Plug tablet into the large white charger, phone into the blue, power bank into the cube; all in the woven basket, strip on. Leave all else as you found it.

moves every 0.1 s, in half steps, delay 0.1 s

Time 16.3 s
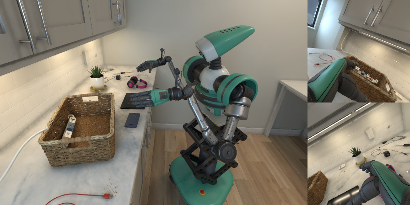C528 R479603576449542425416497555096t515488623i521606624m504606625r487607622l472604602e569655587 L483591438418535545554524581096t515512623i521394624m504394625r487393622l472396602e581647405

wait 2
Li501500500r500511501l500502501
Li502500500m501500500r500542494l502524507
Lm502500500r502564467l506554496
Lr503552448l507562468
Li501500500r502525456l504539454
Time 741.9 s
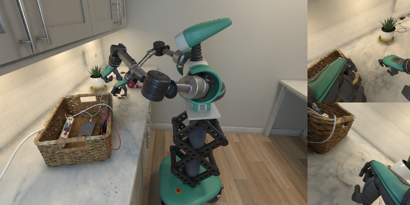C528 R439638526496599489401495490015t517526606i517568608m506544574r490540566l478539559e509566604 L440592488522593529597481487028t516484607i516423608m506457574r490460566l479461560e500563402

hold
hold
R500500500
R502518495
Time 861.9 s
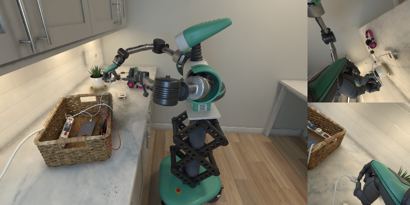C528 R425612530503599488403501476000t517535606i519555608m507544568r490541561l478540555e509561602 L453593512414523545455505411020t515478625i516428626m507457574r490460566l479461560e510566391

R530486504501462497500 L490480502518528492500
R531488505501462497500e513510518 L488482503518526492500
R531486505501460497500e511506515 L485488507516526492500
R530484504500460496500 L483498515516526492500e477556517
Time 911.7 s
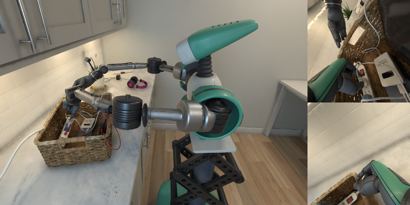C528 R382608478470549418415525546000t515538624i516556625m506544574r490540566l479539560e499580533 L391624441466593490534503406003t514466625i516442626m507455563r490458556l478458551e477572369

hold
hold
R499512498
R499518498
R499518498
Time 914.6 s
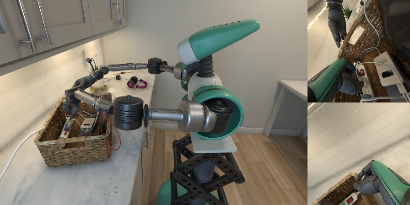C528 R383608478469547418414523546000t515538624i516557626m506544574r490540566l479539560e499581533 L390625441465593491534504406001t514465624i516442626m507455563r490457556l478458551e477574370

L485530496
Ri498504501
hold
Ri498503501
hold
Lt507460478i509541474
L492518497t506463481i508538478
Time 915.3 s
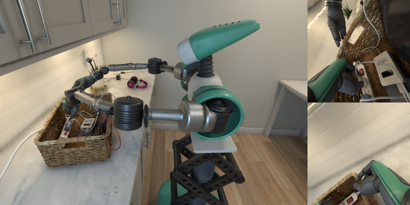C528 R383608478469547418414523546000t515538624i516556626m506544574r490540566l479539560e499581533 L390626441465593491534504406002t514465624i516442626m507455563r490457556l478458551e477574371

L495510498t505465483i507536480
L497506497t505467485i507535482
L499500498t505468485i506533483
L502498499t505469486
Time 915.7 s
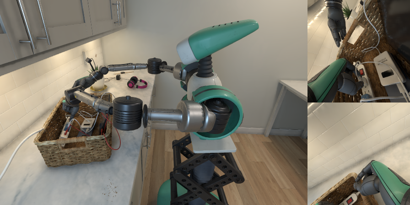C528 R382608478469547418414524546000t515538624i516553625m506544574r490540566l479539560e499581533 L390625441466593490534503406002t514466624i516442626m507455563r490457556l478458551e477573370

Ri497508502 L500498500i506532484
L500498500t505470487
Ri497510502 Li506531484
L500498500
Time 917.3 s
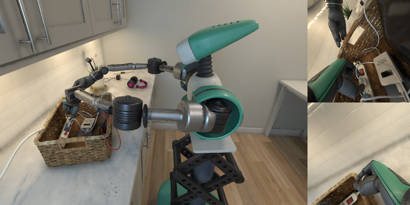C528 R382608478469547418414524546000t515538624i516555625m506544574r490540566l479539560e500581533 L391625440466593490535503406015t514474624i515432625m507455566r490460560l478460554e477573369

Ri496514502 Lr500500502l501501504
Lm500500502r500500502l500500502
Lm500500502r500500502
Lm500500502r500500502l500500501
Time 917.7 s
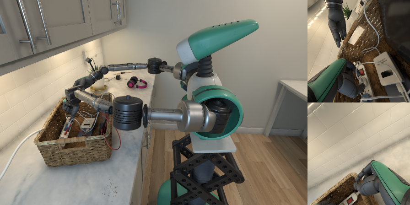C528 R382608478469547418414524546000t515538624i516555625m506544574r490540566l479539560e500581533 L391625440466593490535503406014t515473624i515433626m506457571r490460563l479461559e477573369

Ri496514503 Lm500500502r500500502
Ri496515503 Lm500500502r500500502
L494504501m500500502
L492506502
L494506501500502500500
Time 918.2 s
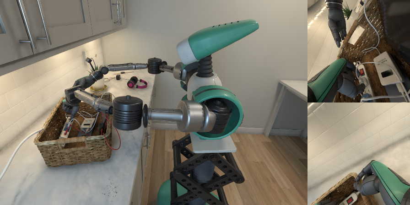C528 R383608478469547418414524546000t515538624i516555626m506544574r490540566l479539560e500581533 L390625440466593490535503406013t515473624i515433626m506457573r490460566l479461560e477573369

L496504502
hold
hold
L500498500
Ri496515502 L503494501
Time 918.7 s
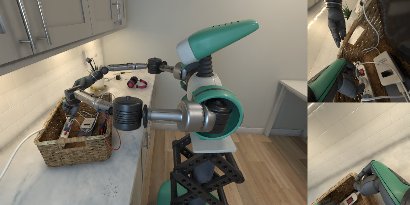C528 R383608478469547418414524546000t515538624i516555626m506544574r490540566l479539560e500581533 L390625441465593491534503406013t515473624i515433626m506457574r490460566l479461560e477573369

L505490502
L505490502
L503492503
Ri496516503 L501494502
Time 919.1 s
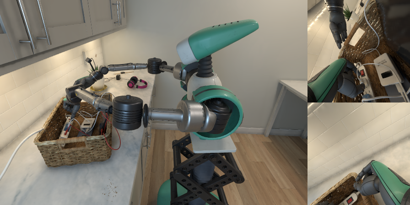C528 R382608478469547418414524546000t515538624i516556625m506544574r490540566l479539560e500581533 L392623441465593491534503406013t515473624i515433626m506457574r490460566l479461560e477572368

hold
hold
hold
hold
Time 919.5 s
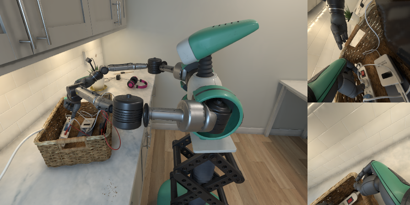C528 R383608478469547418414524546000t515538624i516556625m506544574r490540566l479539560e500581533 L393621441465593491534503406013t515473624i515433626m506457574r490460566l479461560e477571368

L496504500
L493502499
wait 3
Lt500496500i500506500
hold
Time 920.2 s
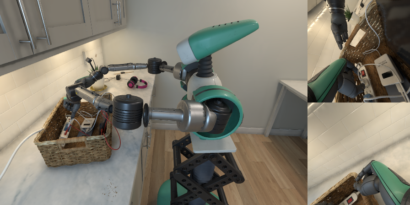C528 R383608478469547418414524546000t515538624i516556625m506544574r490540566l479539560e500581533 L392621441465593491534503406012t515473624i515434626m506457574r490460566l479461560e477571368

Lt500496500i500506500
Lt500496500i501506500
Li501506500
Lt500496500i501506500
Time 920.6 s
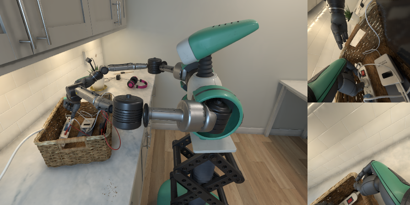C528 R383608478469547418414524546000t515538624i516556625m506544574r490540566l479539560e500581533 L392621441465593491534503406003t515467624i516442626m506457574r490460566l479461560e477571368

Lt500496500i501506500
Lt500496500i501506499
Lt500496500i501507498
Lt500496500i501506498
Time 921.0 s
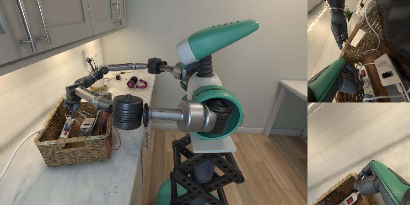C528 R383608478469547418414524546000t515538624i516556625m506544574r490540566l479539560e500581533 L392621441465593491534503406000t515464624i517447626m506457574r490460566l479461560e477571368

Lt500495500i500501500
Lt500495498i500505498
Lt501492497i501509497m500500498r500500498l500500498
Ri496515503 Lt501492497i502510497m500500497r500500497
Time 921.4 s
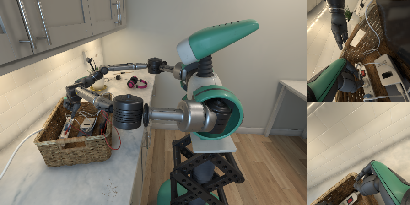C528 R383608478469547418414524546000t515538624i516556626m506544574r490540566l479539560e500581533 L392621441465593491534503406000t515462624i516448626m506457574r490460565l479461559e477571368

Lm500500497l501500497
Li501509497m500500497r500500497
Lm500500497r500499498l500499498
hold
Ri496516501
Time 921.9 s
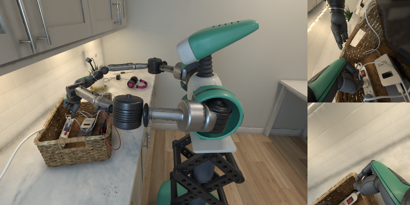C528 R383608478469547418414524546000t515538624i516555626m506544574r490540566l479539560e500581533 L392621441465593491534503406000t515463624i517449625m506457569r490459561l479460556e477571368

hold
hold
L495504498
hold
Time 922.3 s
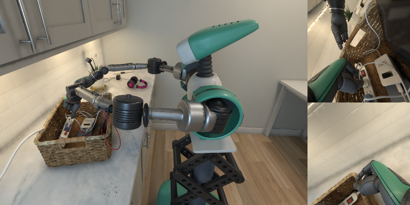C528 R382608478469547418414524546000t515538624i516556625m506544574r490540566l479539560e500581533 L392621441465593491534503406000t515463624i517449625m506457568r490459561l478460556e477571368

hold
hold
L494506501m500500501
L492508502r500500501
L492510502l501501501
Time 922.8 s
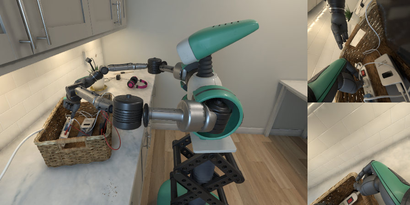C528 R383608478469547418414524546000t515538624i516557625m506544574r490540566l479539560e500581533 L392621441465593491534503406000t515463624i517449625m506457569r490459561l478460556e477571368

Ri496514503 L490512502m500500501
Ri496513503 L490516502
L489518501
L488520497
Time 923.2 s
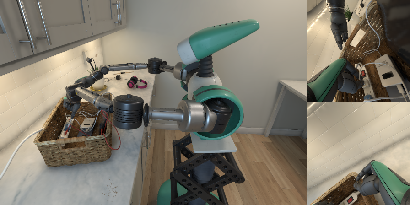C528 R383608478469547418414523546000t515538624i516558626m506544574r490540566l479539560e500581533 L392622441465593491534503406000t515463624i517450625m506457570r490459562l479461556e477572369

Ri496512502 L485524496
L485526496
Ri497511501 L483526497t501489497i502509497
L485524496t501487496i502511496
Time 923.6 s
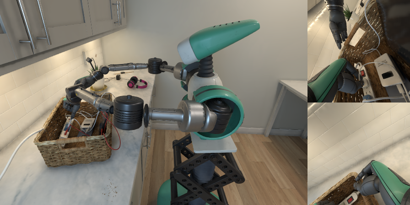C528 R383608478469547418414523546000t515538624i516557627m506544574r490540566l479539560e500581533 L391623441465593491534503406000t515464625i517450625m506457570r490459562l479461556e477573370

Ri497511501 L485524496
Lt501484495i502513495m500500499r499500499l500499499
Ri497508501 Lt501483494i502514494
Lt502481494i502515494
Ri497507501 L486524498t501480494i500516493m500500499r500500499l500500499
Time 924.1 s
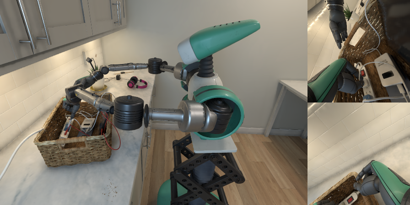C528 R383608478469547418414523546000t515538624i516559626m506544574r490540566l479539560e499581533 L391623441465593491534503406000t515463624i519451625m506457569r490459561l479460556e477573370

Lt501480493i500517492
Ri497506501 L483526497t502478492i502518491m500499499r500499499
L480528496t502477491i502520490m500499499r500499499
Ri497505501 L478530495t503476491i503521490l500500499
L478532495t503474490i503522489m500500499r500500499
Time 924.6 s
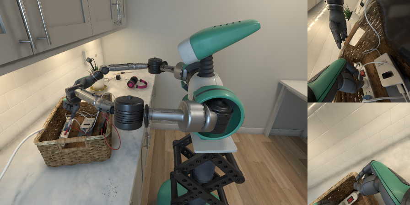C528 R383608477469547418414523546000t515538624i516560626m506544574r490540566l479539560e499581533 L391623441465593491534503406000t514463625i518451625m506456568r490458560l478460555e477574370

Ri498503501 Li504523488
Ri498501501 Lt503472489i504524488m500500499
Lt504471488i505525487m500500499r500499499l501499499
Ri498501500 L477532493t504470487i505526486m500500499
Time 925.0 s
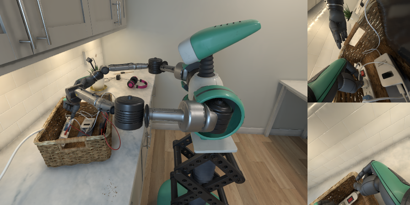C528 R383608478469547418414523546000t515538624i516559627m506544574r490540566l479539560e499581533 L391623441465593491534503406000t514463625i517451625m506456567r490459559l478460554e477574371

Ri498501500 L478530495t504469487i505527485m500500499r500499499
Ri499500500 L482522495t504468486i505528484m500500499r500500499l500500499e499498503
R491526500 L488514497t504467485i505529483m500500499
R493512499i499501500 L493508499i506530483r500500499
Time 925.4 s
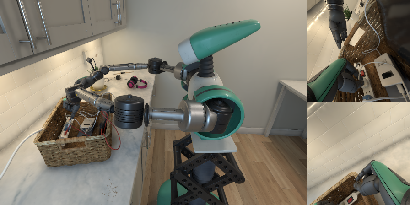C528 R383608478469547418414523546000t515538624i516556626m506544574r490540566l479539560e499581533 L391623441466593491534503406000t515462625i518450625m506456565r490458558l478459553e477572370

R496496500i498502500 L496502500t504466484i506532482m500500499
R497480499i498503500 L496502500t504465483i506532481r500499499
R497470499 Lt505464482i507533480m500499499l500499499
R500478500i500499499 Li507534479m500499499
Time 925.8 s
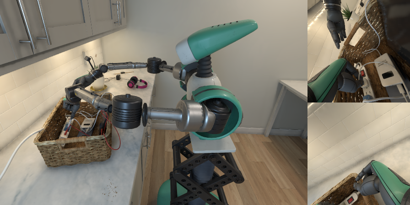C528 R382605478470549418415525546000t515538624i516558626m506544574r490540566l479539560e499580533 L391623441466594491534503406000t515462625i517450625m506456565r490458557l478459552e477571369

Lt505463481i507535478r500500499
hold
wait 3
R497504499
hold
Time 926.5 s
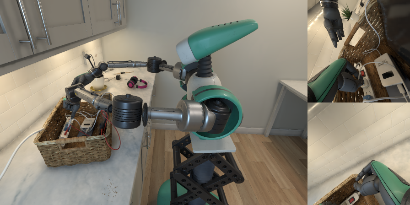C528 R383603478470549418415525546000t515538624i516556625m506544574r490540566l479539560e499579533 L391623441466593491534503406000t517461625i517450625m506455564r490457557l478458551e477571369

R497504499
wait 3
L497502499
hold
L499500498
hold
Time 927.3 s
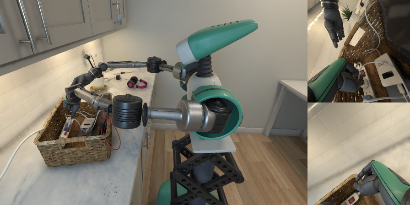C528 R382604478470549418415525546000t515538624i516556625m506544574r490540566l479539560e499579533 L391623441466593491534503406000t517461625i517450625m506455564r490457557l478458551e477571369

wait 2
L497502499t503467483i506532481
L496502500t500485493i502513493m500501504r500501503l501502502
Lt499506499i499490500m500500506r500501504l501503504
Lt498514500i498481500m500502508r500502508l500502504
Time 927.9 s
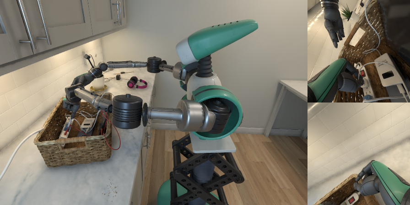C528 R382604478470549418415525546000t515538624i516556625m506544574r490540566l479539560e499579533 L391623441466593491534503406000t517461624i517450625m506456566r490458558l478459552e477571369

Lt498516500i498479500m500501507l500501503
L497502499t498515500r500501505l500500502
Lt499507500i500495500
Lt500501500i500501500l501500502
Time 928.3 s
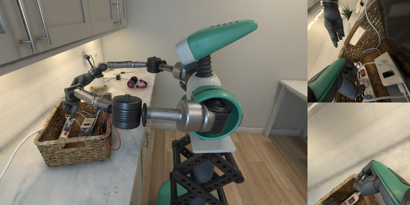C528 R382604478470549418415525546000t515538624i516556625m506544574r490540566l479539560e499579533 L390623441466593490534503406019t515477624i515429625m506457574r490460565l478461557e477572369

L503496501t500497500
L505496502l500500502
L506496499t500498500
L504498500
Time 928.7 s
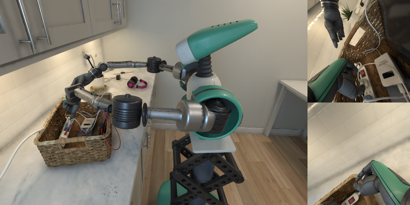C528 R382604478470549418415525546000t515538624i516556625m506544574r490540566l479539560e499579533 L391623441466593491534503406017t515475624i515431625m506457574r490460566l479461559e477571369

hold
hold
hold
L502492499
L503482501
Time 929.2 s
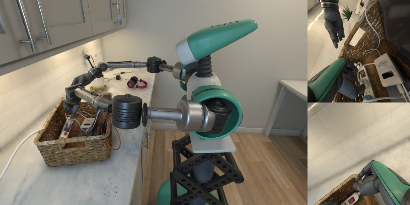C528 R382604478470549418415525546000t515538624i516556625m506544574r490540566l479539560e499579533 L391622441466593491534503406017t515475624i515431625m506457574r490460566l478461559e477571369

L504474500
L507468501
L507460501
L508460503
